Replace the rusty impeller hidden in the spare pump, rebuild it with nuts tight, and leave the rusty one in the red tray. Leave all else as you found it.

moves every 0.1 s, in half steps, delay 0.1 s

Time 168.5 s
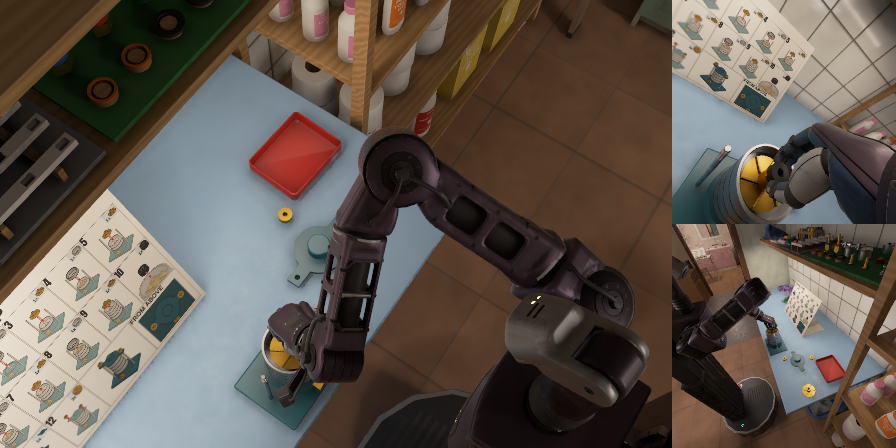C566 R482786324500600500434500575019t513522604i520554605m505554605r492534554l482533549e519702356

R501500499499388499500m500494498r500500498l500500498e562544614
R500500500500388500500t502512497r500500498
R500500500499390501500m500493497r500500498l500500498
R500500497500398500500
R502502496499402499500m500494498r500500498l500501498e518448484
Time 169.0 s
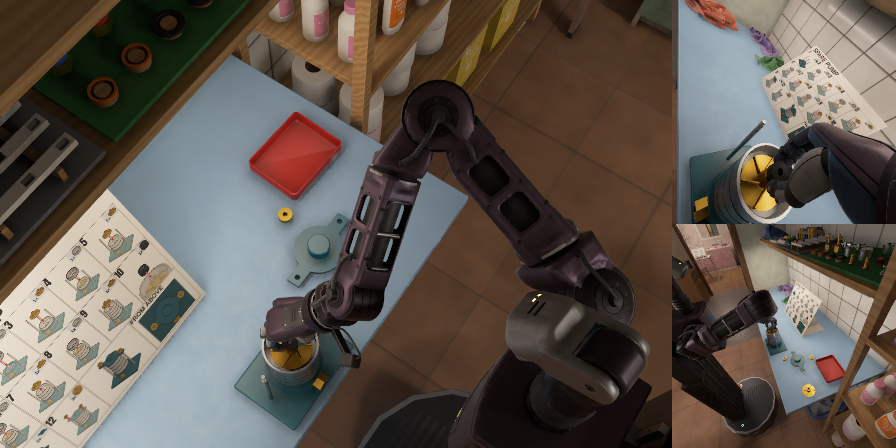C566 R482786324501600500401501489019t513523604i520554606m505554605r492534551l482533546e533705375

R500500497497422500500
R499498499499446501500
R499500499499460501500r500501499l500501499
R499498499500466500500e480470451
R499498499500468500500e488492478
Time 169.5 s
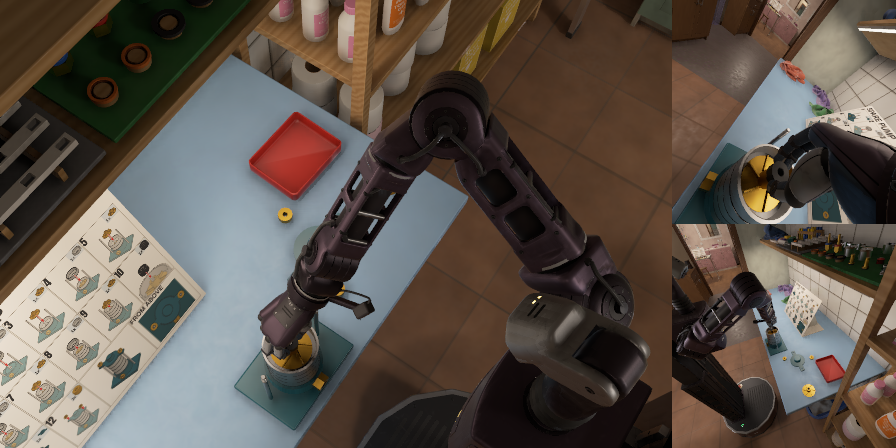C566 R482786324500600500427500432019t513523604i520554606m505554605r492534549l482534544e533692365

R500500500501466499500t502513497r499501499l500500499e492504494
R500500500501470499500
R500496497500482500500
R500492497e503498503
Re504498504
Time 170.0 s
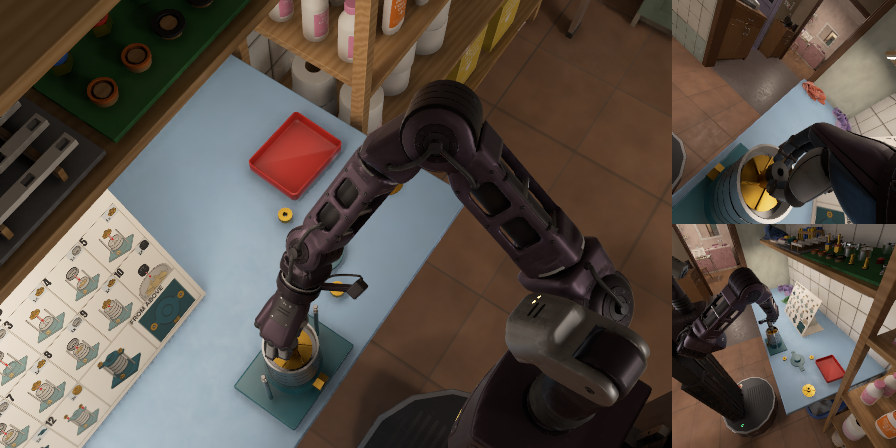C566 R482786324500600500446500416019t513523604i520554606m505554605r491535547l482535543e531691362

hold
hold
R500496497
R500484497e508492500
R500472500e516484499
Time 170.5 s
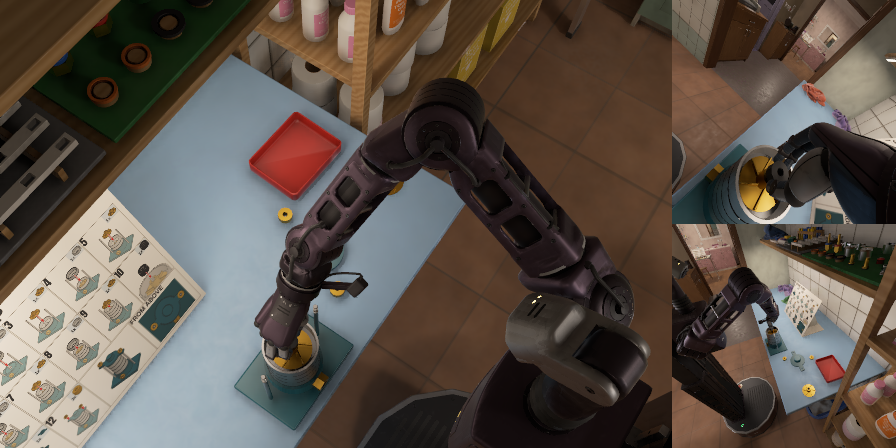C566 R482785324500600500446500416019t513523604i520554606m505554605r491535547l482535543e531691363

R495462515501506499500e524478503
R488460535501514499500e529482511
R483476561500524500500e530498530
R476496584500534500500e529516547
R472514592500538500500e524534554
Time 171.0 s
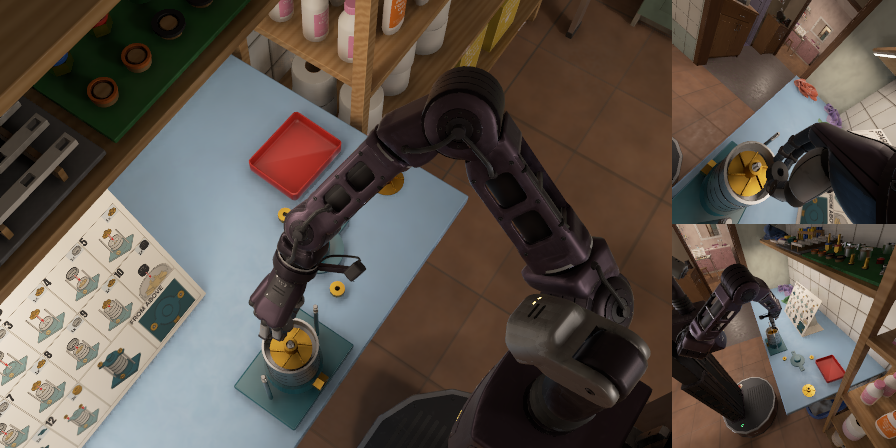C566 R480777331500600500439500421019t513523604i520554606m505554605r491535547l482535543e537688365

R471528593500536500500e517544552
R473542589501534501500e510552547
R474552585503534500500e503558543
R474556585503534500500e500560535
R474558585500534500500e497560530
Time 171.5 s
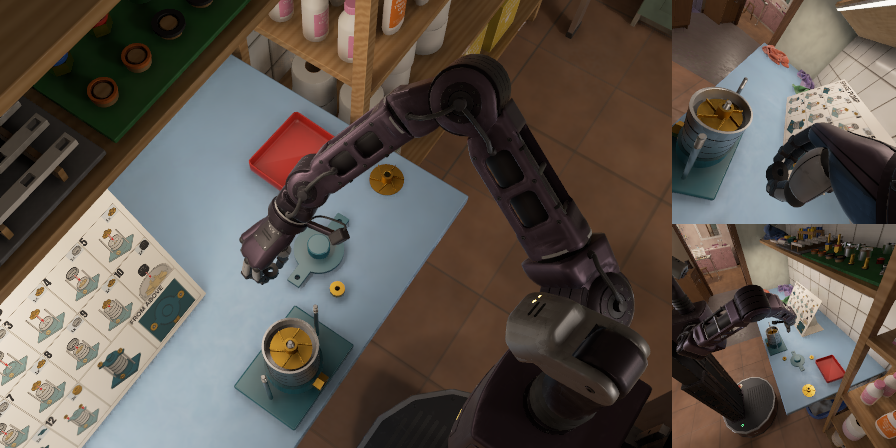C566 R473785355500600500417500444019t513523604i520554606m505554605r491535547l482535543e541699378

R474560585501534501500e496560525
R474558582501532501500e489558518
R474558582501534501500e487558512
R474558582501534501500
R474560585503534500500
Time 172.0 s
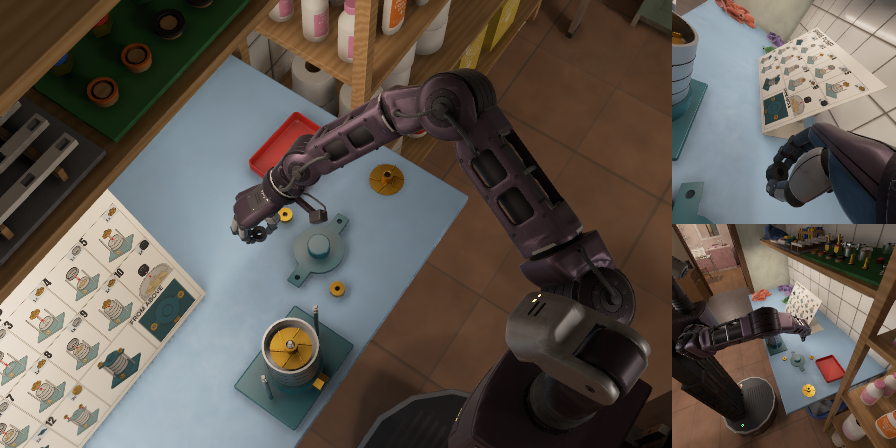C566 R467801378500600499404500471019t513523604i520554606m505554605r491535547l482535543e540715384

R474560585503532500500
R475558579501532501500
R476556572501528501500
R482552549501520501500e485576489
R490546525501512501500e495562491
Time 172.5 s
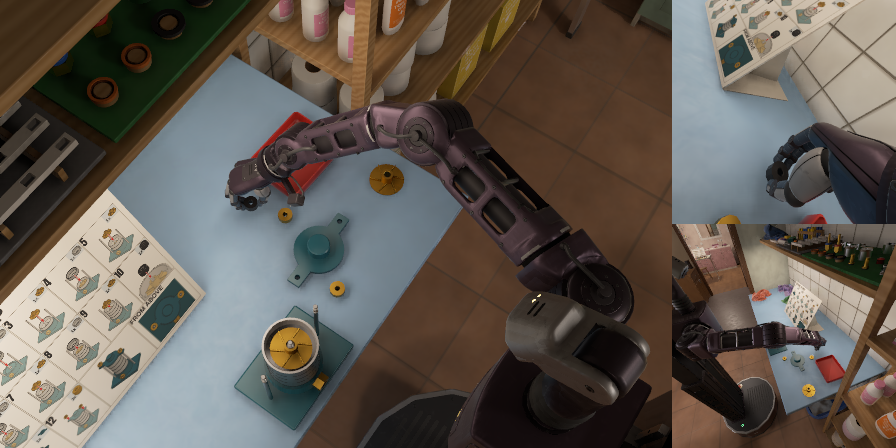C566 R461816400501600499400501499019t513523604i520554606m505554605r491535547l482535543e535734384

R495534507501506501500e499542493
R499524499t500513496i498492497r500501499e499530496
R499512496
R499504496
hold
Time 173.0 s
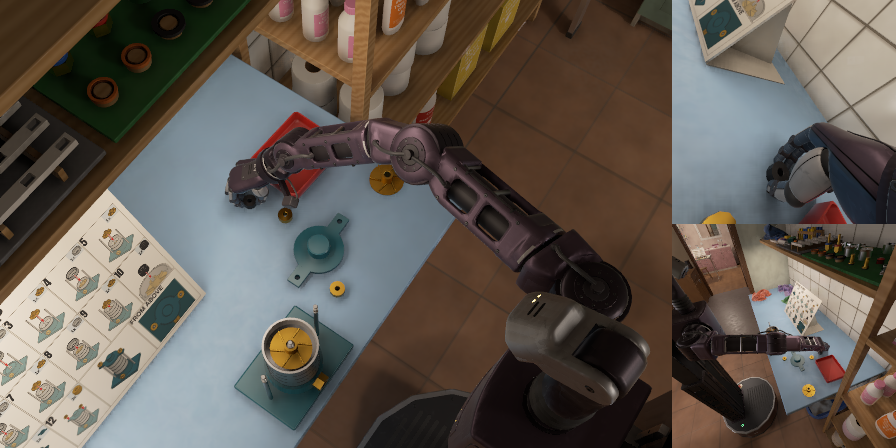C566 R460825403500600500400500505019t513522604i520553605m505554605r491536547l482535543e534744382

hold
Rt501507499i500497499m500497499
Rt501500500i500501500m500500501
Rt500498500i500502500m500502500
R500494497t500496500i500504500m500504500
R500476497t500494500i500508500m500508500r500500501l500500501
R501454499m500507500r500498505l501498504
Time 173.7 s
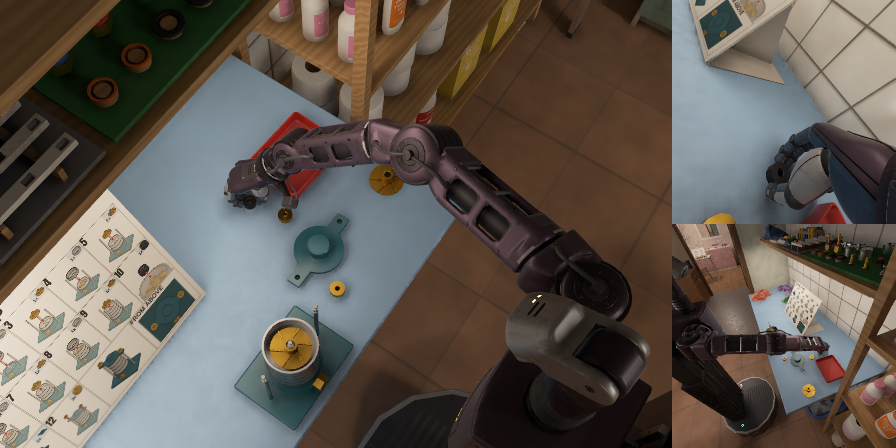C566 R459824403500600500400500505025t512519604i520556605m505557605r491536547l482535542e534744382

R501442499t500498500i500504500m500504500r500499504l500499503
R500444497r500498504l501499505
R500466497t500501500r500499504
Rr500499504l501499503
Rr500500503
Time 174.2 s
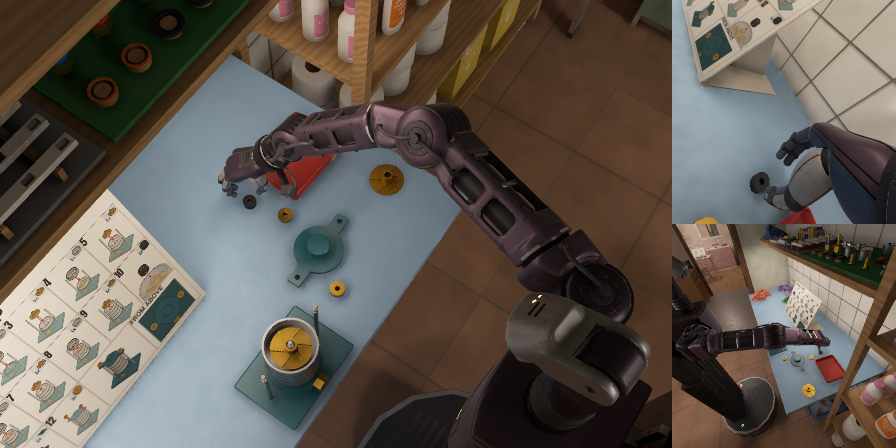C566 R459813403500600500400500505034t512516604i520562605m505562606r492533553l482533548e535734384

Rl500500501
Rl500500501
hold
hold
R500496497
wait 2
R502498496
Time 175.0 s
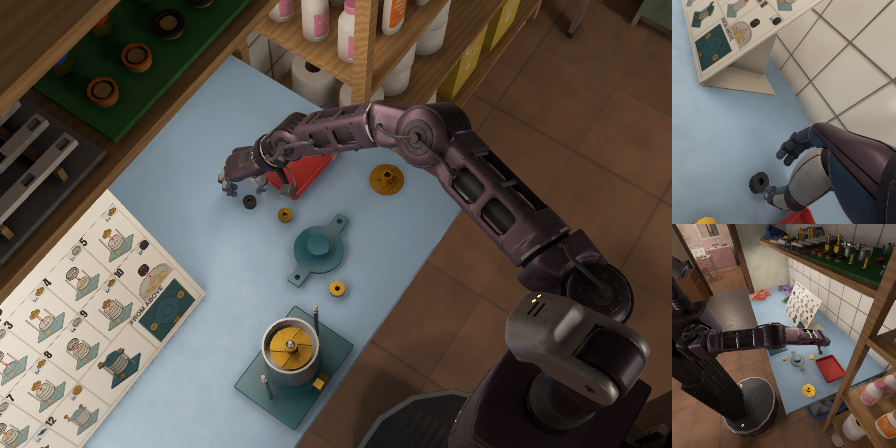C566 R459813403500600500400500505033t512516604i520562605m505562606r492534555l482533550e535733384

hold
hold
Rt500499500i500503500
Rt500488501i500515499m500508500r500500504l500500501
Rt499470497i499532494m500520498r499508525l500500513
Rt500459488i498537489m499535492r496539541l497517534
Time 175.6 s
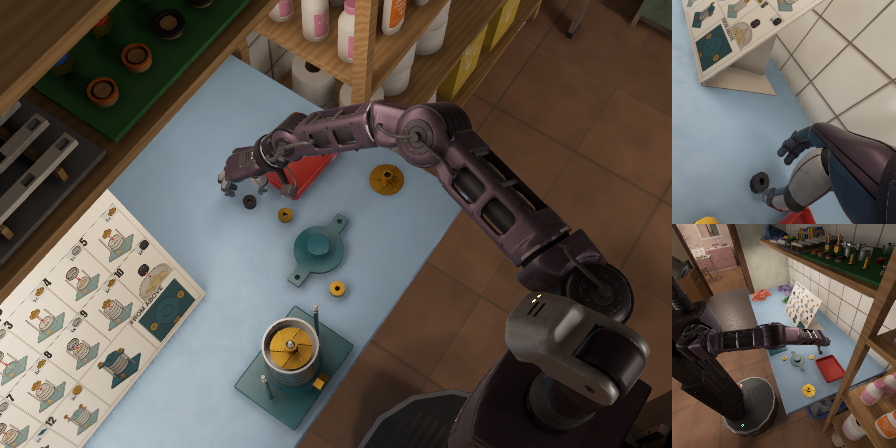C566 R459813403500600500400500505046t512510605i520571605m505567606r492533558l482532551e535733384

Rt499465485i498533486m498539486r498565531l494553532
Ri498519489r499564509l491571506
Rt501492492i499509494m499515492l492555488
Rr501517493l498526482
Rr500510495
